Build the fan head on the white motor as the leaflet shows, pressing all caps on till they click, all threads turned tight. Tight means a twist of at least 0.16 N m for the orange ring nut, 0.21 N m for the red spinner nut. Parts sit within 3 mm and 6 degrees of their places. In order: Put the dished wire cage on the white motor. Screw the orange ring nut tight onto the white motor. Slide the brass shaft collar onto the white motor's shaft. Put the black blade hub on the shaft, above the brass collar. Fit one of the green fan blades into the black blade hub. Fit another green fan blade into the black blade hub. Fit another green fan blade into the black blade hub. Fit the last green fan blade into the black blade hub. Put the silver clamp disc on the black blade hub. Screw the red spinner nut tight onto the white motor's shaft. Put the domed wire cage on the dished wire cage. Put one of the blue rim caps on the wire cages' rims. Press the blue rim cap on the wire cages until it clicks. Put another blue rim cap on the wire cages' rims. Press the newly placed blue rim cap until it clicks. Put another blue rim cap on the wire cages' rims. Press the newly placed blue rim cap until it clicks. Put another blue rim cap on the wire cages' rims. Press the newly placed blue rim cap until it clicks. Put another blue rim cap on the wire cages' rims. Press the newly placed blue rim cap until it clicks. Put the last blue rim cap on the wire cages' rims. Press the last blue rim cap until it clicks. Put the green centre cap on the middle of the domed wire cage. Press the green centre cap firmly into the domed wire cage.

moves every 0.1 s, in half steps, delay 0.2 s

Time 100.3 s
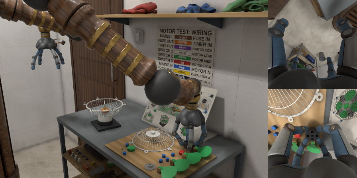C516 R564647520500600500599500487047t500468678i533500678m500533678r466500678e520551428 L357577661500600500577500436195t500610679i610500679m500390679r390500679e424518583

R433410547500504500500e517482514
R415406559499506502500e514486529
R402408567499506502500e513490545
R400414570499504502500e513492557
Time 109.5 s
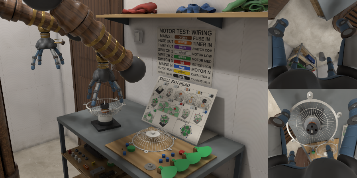C516 R456615594500600500594500466193t500394680i638500663m500606680r362500663e497552498 L357578661500600500577500436195t500610679i610500679m500390679r390500679e424518583

Rt500506500m500499500
R501494496t500515500m500493500
R503492492500498500500m500488500
R513486480500494500500t500510500m500489500e517492489
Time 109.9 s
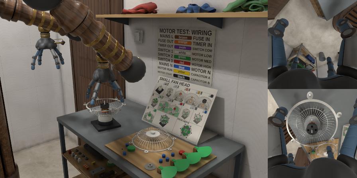C516 R456615594500600500594500466196t500389679i646500657m500609679r354500657e497552498 L357578661500600500577500436195t500610679i610500679m500390679r390500679e424518583

R523482465502492501500t500506500m500489500e527494474
R540480447502488501500t500505500m500489500e536502450
R552482429503482502500t500505500m500489500e540508428
R562488414502478504500t500506500m500489500e544510412
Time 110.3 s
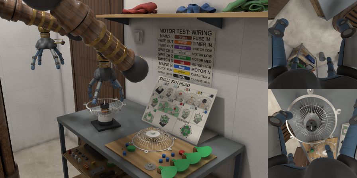C516 R459612590500600501595501470171t500405679i646500657m500596679r354500657e501552494 L357578661500600500577500436195t500610679i610500679m500390679r390500679e424518583

R568496406501476503500t500507500m500489500e544508402
R570504405502476501500t500507500m500489500e538506396
R570508405502476501500t500508500m500489500e533500392
R569518404501474503500t500508500m500489500e528498389
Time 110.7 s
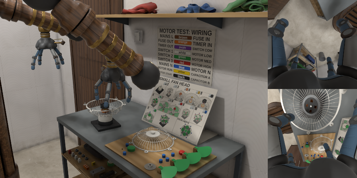C516 R472610574498600504599503486151t500412679i646500657m500582679r354500657e511554475 L357578661500600500577500436195t500610679i610500679m500390679r390500679e424518583

R570526402501474503500t500508500m500489500e524494389
R572532403502476501500t500508500m500488500e518492387
R572536403503476502500t500508500m500488500e512486388
R569538404503476502500t500508500m500488500e509482393
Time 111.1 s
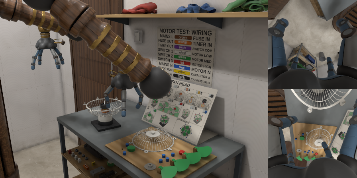C516 R488614554495600506600504505128t500422679i646500657m500569679r354500657e517555449 L357578661500600500577500436195t500610679i610500679m500390679r390500679e424518583

R569538404503476499500t500511500m500488500e504478400
R570538405503476499500t500512500m500487500e499474403
R569538407503476502500t500512500m500487495e496470408
R568538406504476501500t500512500m500487490e494470415
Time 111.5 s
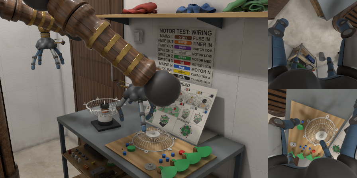C516 R504622533494599509597504524103t500433679i646500657m500555679r354500657e519551423 L357577661500600500577500436195t500610679i610500679m500390679r390500679e424518583

R568538406504476501500t500512500m500489488e493470421
R568538406504476501500t500512497m500488488e490468428
R568538406504476501500t500512491m500489492e490468436
R565536409506476499500t500511489m500489496
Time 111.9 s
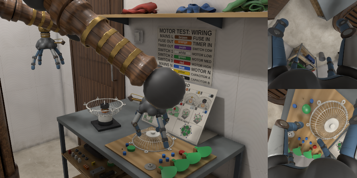C516 R519631513491599511590503542071t500448679i646500657m500539670r354500657e518544402 L357577661500600500577500436195t500610679i610500679m500390679r390500679e424518583

R562532414506478499500t500512487m500490499
R550526428503482499500t500512492m500490500
R538520446501486498500m500495500
R522512467501492498500t500506499m500495500
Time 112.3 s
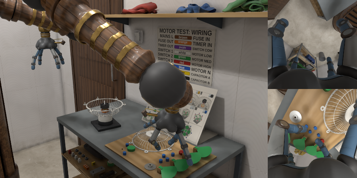C516 R535639493489598513581501558043t500464667i646500657m500526663r354500657e515538388 L357577661500600500577500436195t500610679i610500679m500390679r390500679e424518583

R511506481501496498500t500504500
Rt500504500
Rt500505500
R497498501t500506499
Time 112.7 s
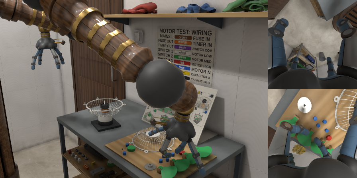C516 R541643485488598514576500564027t500473663i646500657m500520663r354500657e513537384 L357577661500600500577500436195t500610679i610500679m500390679r390500679e424518583

Rt500503499m500500499
Rt500502498i498500502m500497497r501500501
Rt500502500i500500501m500500499r500499500
Rm500501501
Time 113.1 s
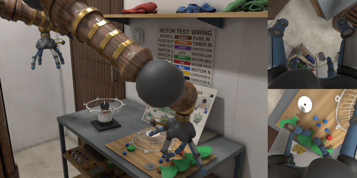C516 R541643485488598514576500564020t500479662i646500657m500519663r354500657e513537384 L357577661500600500577500436195t500610679i610500679m500390679r390500679e424518583

R496498502r499500500
Rm500501501
R496496502
hold
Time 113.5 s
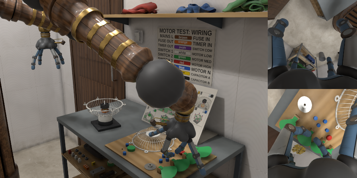C516 R541643485488598514576500564018t500481663i645500658m500519663r353500657e513537384 L357577661500600500577500436195t500610679i610500679m500390679r390500679e424518583

hold
R496502499
R496506499e506500509
R497514501
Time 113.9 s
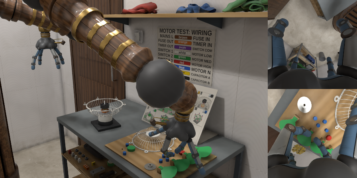C516 R541643485488598514576500564018t500481663i645500659m500519663r355500659e513537384 L357577661500600500577500436195t500610679i610500679m500390679r390500679e424518583

R498518499
R497520501
R497518501
R497512501
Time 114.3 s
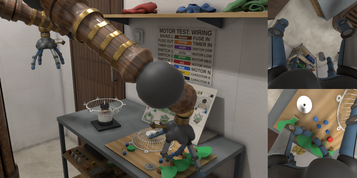C516 R541647485488598514576500564018t500481663i645500659m500519663r355500659e513538385 L357577661500600500577500436195t500610679i610500679m500390679r390500679e424518583

R497506501
R497502501
hold
hold
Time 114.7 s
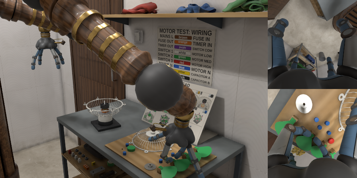C516 R541650486488598514576500564018t500481663i645500659m500519663r355500659e513539386 L357577661500600500577500436195t500610679i610500679m500390679r390500679e424518583

Rt500502500m500497500
Rt500505500m500495500
Rm500495500
Rt500505500m500495500
Rt500505500m500495500
Rt500505500m500495500
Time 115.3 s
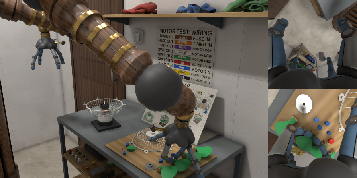C516 R541650486488598514576500564011t500485663i645500659m500515663r355500659e513539386 L357577661500600500577500436195t500610679i610500679m500390679r390500679e424518583

Rt500501498m500497497r499500499
Rt500502497i497500502m500495495r503500502
Ri495500504r505500504
Ri494500505m500496497r505500504
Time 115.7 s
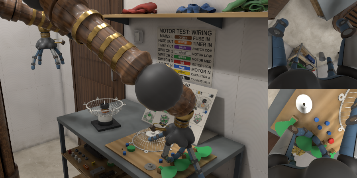C516 R541649486488598514576500564007t500487664i645500659m500513665r355500659e513539386 L357577661500600500577500436195t500610679i610500679m500390679r390500679e424518583

Rr502500501
hold
Ri501500499r498500499
hold
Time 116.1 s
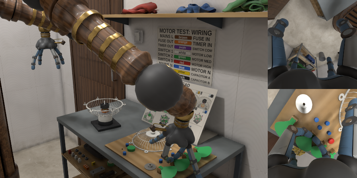C516 R541650486488598514576500564007t500487663i636500666m500513664r365500667e513539386 L357577661500600500577500436195t500610679i610500679m500390679r390500679e424518583

R497494501
R497488501
R497472501
R496454502r501500501
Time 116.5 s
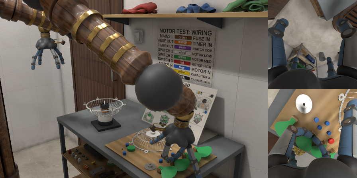C516 R541649486488598514576500564007t500487663i633500668m500513664r364500666e513539386 L357577661500600500577500436195t500610679i610500679m500390679r390500679e424518583

R490436508e516470494
R483420518
R468412537r500500499
R455412557499502502500
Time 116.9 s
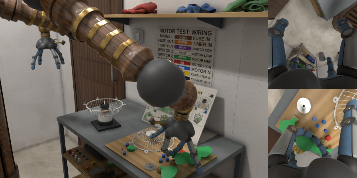C516 R540640486489598514577500564007t500487663i633500668m500513664r364500666e514535384 L357577661500600500577500436195t500610679i610500679m500390679r390500679e424518583

R440424575499504502500
R432438587499506502500e537502560
R426458593500506500500
R425476594498504499500
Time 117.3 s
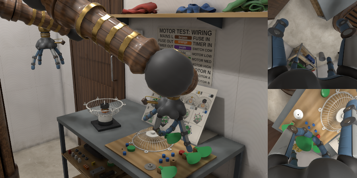C516 R531622498489598514578500563007t500487663i633500668m500513664r369500669e519531388 L357577661500600500577500436195t500610679i610500679m500390679r390500679e424518583

R425488594500504500500
R425494594500506500500e518532596
R426498593500506500500e516530602
R426498593500504500500e509530605
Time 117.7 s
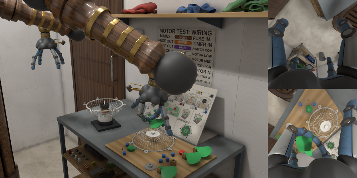C516 R515616518490599513580500560007t500487663i633500668m500513664r369500670e524536405 L357577661500600500577500436195t500610679i610500679m500390679r390500679e424518583

R423500593500504500500e502532605
R425498594501506498500e497528609
R426498593501506498500e492526610
R426498593503504499500e487522609
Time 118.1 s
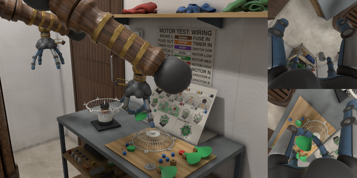C516 R499616538490599513583501556007t500487663i633500668m500513664r369500670e526542427 L357577661500600500577500436195t500610679i610500679m500390679r390500679e424518583

R426498593502504501500e482518610
R426498593500506500500e476514611
R427498591501506498500e472510611
R426500590503504499500e467506608
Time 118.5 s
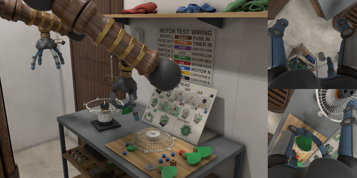C516 R483616559490599513585502553007t500487663i633500668m500513664r369500670e523547451 L357578661500600500577500436195t500610679i610500679m500390679r390500679e424518583

R431500586503504499500e464502601
R437502580503504499500e464498594
R450506565503504499500e467498574
R463506548503504499500
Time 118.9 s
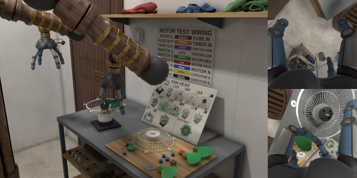C516 R467616579491599512587502549007t500487663i633500668m500513664r369500670e516548475 L357578661500600500577500436195t500610679i610500679m500390679r390500679e424518582

R479504527
R492502512
R499500502
R501498498
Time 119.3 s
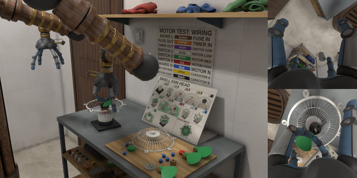C516 R458618590492599512588501547007t500487663i633500668m500513664r369500670e509548488 L357578661500600500577500436195t500610679i610500679m500390679r390500679e424518582

hold
hold
hold
hold
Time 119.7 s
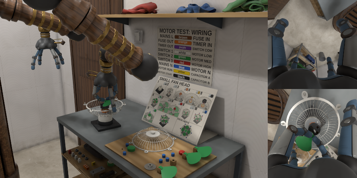C516 R458618591492599513588501547007t500487663i633500668m500513664r369500670e509548488 L357578661500600500577500436195t500610679i610500679m500390679r390500679e424518583

R501498496
R502500494
hold
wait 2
R499498497500502500500
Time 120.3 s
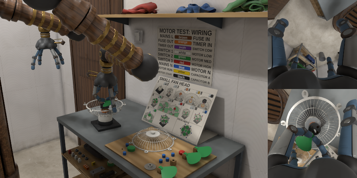C516 R458618590492599513588501547007t500487663i633500668m500513664r369500670e509548487 L357578661500600500577500436195t500610679i610500679m500390679r390500679e424518583

R498500499503504499500
R498502499504506501500
R499504497
R499504497503502499500
R499504497
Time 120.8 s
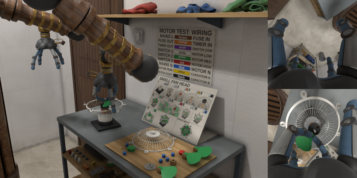C516 R458619591492599515589500545007t500487663i633500668m500513664r369500670e509549486 L357578661500600500577500436195t500610679i610500679m500390679r390500679e424518583

R499506497
R499508497
R499508497
R499508497500498500500
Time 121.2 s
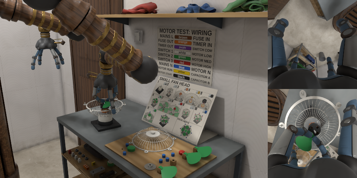C516 R458620591492598516590500544007t500487663i633500668m500513664r369500670e509550485 L357578661500600500577500436195t500610679i610500679m500390679r390500679e424518583

R499508497500496500500
R499508497500494500500
R501508498
R501508498500498500500
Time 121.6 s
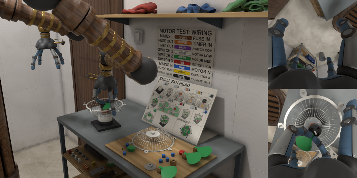C516 R458622591492598516589500545007t500487663i633500668m500513664r369500670e508551485 L357578661500600500577500436195t500610679i610500679m500390679r390500679e424518583

R499506497500498500500e503494507
hold
R499500497m500497498
Rr494500496
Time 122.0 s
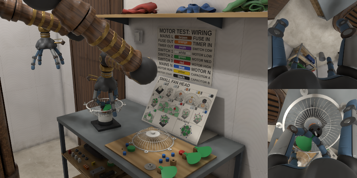C516 R458624591492599515588500547007t500487663i633500668m500513664r369500669e508551486 L357578661500600500577500436195t500610679i610500679m500390679r390500679e424518583

hold
Ri505500496
hold
Rt500501499i502500498m500499499r499500499
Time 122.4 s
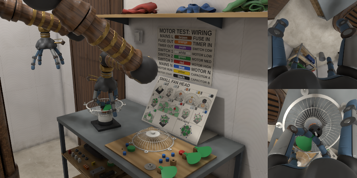C516 R458624591492599515588500548007t500487663i633500668m500513664r367500668e508551486 L357578661500600500577500436195t500610679i610500679m500390679r390500679e424518583

Rt500499500i500500501m500499500r502500501
R499494497m500501500
R499488497t500498500m500502500
R503478495t500497500m500503500r498500498
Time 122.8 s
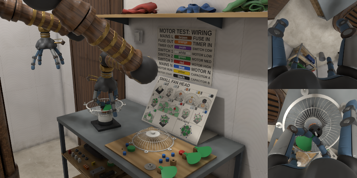C516 R458624591492598515588500548008t500486663i631500670m500513664r367500668e508551486 L357578661500600500577500436195t500610679i610500679m500390679r390500679e424518583

R512468489500498500500t500497500m500504500r495500497
R529466478t500496500i507500494m500505500r489500492
R549470463500498500500i511500491m500503500r491500494e530488462
R567480446500496500500t500499500i510500492r487500490e536488442
